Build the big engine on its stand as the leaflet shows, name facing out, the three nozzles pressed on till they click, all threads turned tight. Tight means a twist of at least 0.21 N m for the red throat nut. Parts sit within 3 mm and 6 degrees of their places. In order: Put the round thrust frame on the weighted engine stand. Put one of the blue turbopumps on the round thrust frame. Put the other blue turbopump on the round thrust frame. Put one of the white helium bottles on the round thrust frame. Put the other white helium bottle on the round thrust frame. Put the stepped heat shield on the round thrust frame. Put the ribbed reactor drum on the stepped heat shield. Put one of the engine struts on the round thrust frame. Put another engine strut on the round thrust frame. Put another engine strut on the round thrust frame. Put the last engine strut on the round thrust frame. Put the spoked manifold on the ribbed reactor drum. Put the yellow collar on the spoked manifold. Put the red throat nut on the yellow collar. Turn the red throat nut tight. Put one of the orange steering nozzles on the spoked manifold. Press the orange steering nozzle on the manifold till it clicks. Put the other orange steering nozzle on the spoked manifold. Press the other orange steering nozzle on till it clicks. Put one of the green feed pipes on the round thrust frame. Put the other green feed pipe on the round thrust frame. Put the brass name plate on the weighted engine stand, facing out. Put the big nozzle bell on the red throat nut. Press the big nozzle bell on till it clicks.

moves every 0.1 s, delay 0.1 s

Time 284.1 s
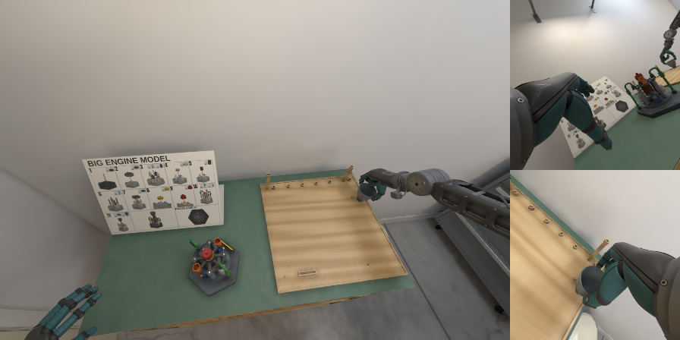C552 R613660352501600501470499595039t515510625i515584626m506544573r490540565e637574249 L403643252533564569472576442096t515512623i521394624m504394625r487393622e387580134

R500496500t501518498i501482498m500500497r500500497
R497490498m500500497r500500497
R491483496500499500500m500500497r500500497
R481480492500497501500m500500497r500501497
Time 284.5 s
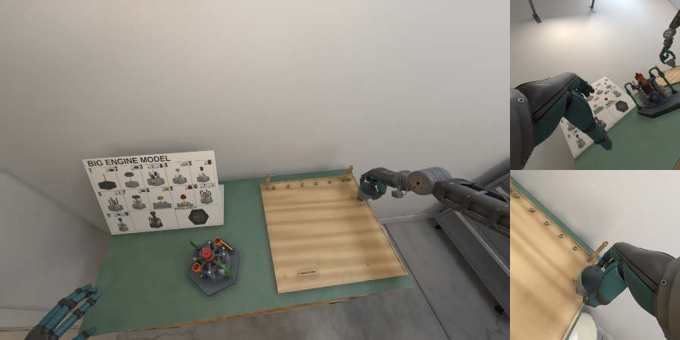C552 R612658352501600501470499595037t516511625i515584625m506544569r490540561e638573248 L403643252533564569472576442096t515512623i521394624m504394625r487393622e387580134

R468481486500495501500
R457483481500493500500m500500497r500501497
R451485478500492500500e503494495 Le500501500
R449486478499491500500
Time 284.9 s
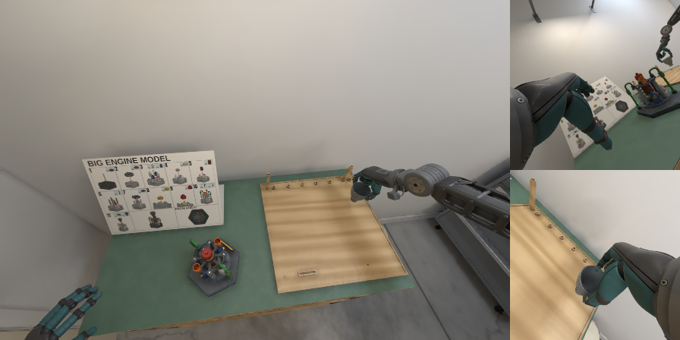C552 R599650346500600502463498593037t516512625i514583625m506544565r490542557e640572245 L403643252533565569472576442096t515512623i521394624m504394625r487393622e387580134

R449487478499491500500t500517498m500501498r500501499
R449486478500491500500
R449487477500491500500
R449487477500491500500
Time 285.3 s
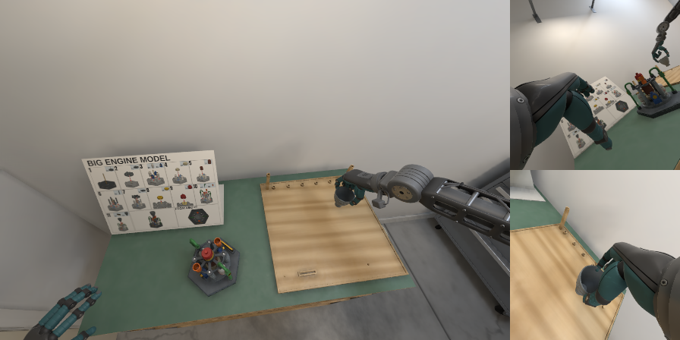C552 R578644337500600502452499587037t516512625i514583625m506545563r490543556e640569244 L403643252533564569472576442096t515512623i521394624m504394625r487393622e387579134

R448487478499491500500e493493513
R449487478499492500500e492491514
R449486478500492501500e489490517
R449487477500491501500
